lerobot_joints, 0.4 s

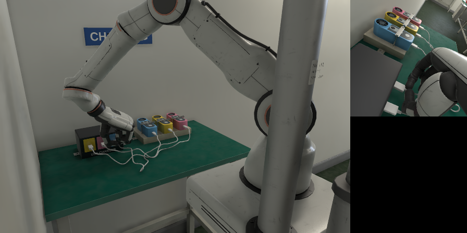R joints -36 43 88 -60 83 127, 611 229 42, 19 2 -98, -4 -100 -3, 0, tips 22 57 154, 28 75 156, 9 62 94, -14 58 83, -30 58 76. Torso joints 472. Base. Camera -278 476 460, 82 -47 -31, -50 -87 -1
{"j1.pos": -36.3, "j2.pos": 42.5, "j3.pos": 88.3, "j4.pos": -59.5, "j5.pos": 83.3, "j6.pos": 126.8, "grip.pos": 0, "thumb_x.pos": 22.2, "thumb_y.pos": 56.7, "thumb_z.pos": 153.7, "index_x.pos": 28.0, "index_y.pos": 75.2, "index_z.pos": 155.9, "middle_x.pos": 9.3, "middle_y.pos": 62.1, "middle_z.pos": 93.9, "ring_x.pos": -14.1, "ring_y.pos": 58.0, "ring_z.pos": 83.2, "little_x.pos": -30.4, "little_y.pos": 57.8, "little_z.pos": 75.5, "t1.pos": 472.4, "forward.pos": 0.0, "left.pos": 0.0, "turn_left.pos": 0.0}

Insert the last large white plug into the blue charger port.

{"j1.pos": -36.2, "j2.pos": 42.7, "j3.pos": 87.8, "j4.pos": -59.7, "j5.pos": 83.5, "j6.pos": 126.4, "grip.pos": 8, "thumb_x.pos": 24.2, "thumb_y.pos": 44.7, "thumb_z.pos": 155.8, "index_x.pos": 23.9, "index_y.pos": 89.2, "index_z.pos": 156.5, "middle_x.pos": 8.3, "middle_y.pos": 62.1, "middle_z.pos": 103.0, "ring_x.pos": -14.1, "ring_y.pos": 57.3, "ring_z.pos": 91.6, "little_x.pos": -30.3, "little_y.pos": 56.1, "little_z.pos": 84.2, "t1.pos": 472.4, "forward.pos": -0.1, "left.pos": 0.0, "turn_left.pos": 0.0}
